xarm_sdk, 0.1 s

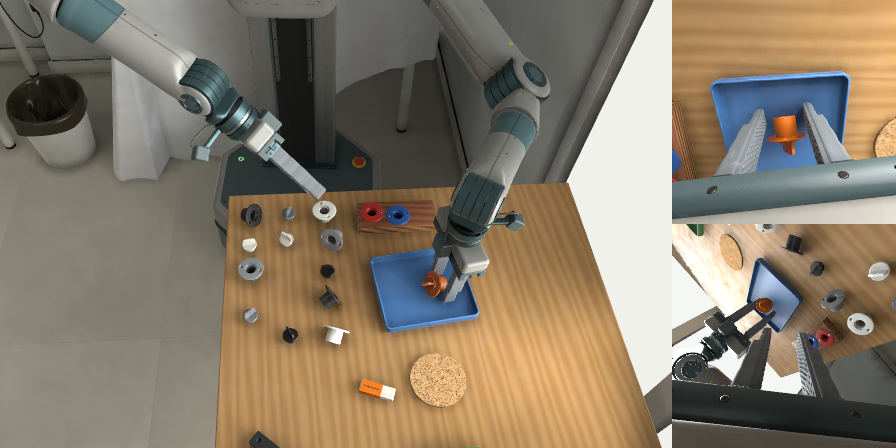R 628 98 199, 19 68 -71, -73 -39 -57, 34. L 711 352 19, 2 -7 -100, 96 29 0, 50. Camera 1327 157 1066, -58 -1 -81, -3 100 1
right.set_servo_cartesian([628.3, 98.3, 199.2, -141.4, 24.6, -43.4])
right.set_gripper_position(224)
left.set_servo_cartesian([710.9, 351.7, 19.5, -180.0, 4.2, 106.9])
left.set_gripper_position(330)

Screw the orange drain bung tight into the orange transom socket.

right.set_servo_cartesian([628.1, 98.1, 199.4, -141.4, 24.7, -43.3])
left.set_servo_cartesian([711.0, 351.5, 25.0, -180.1, 4.2, 106.9])
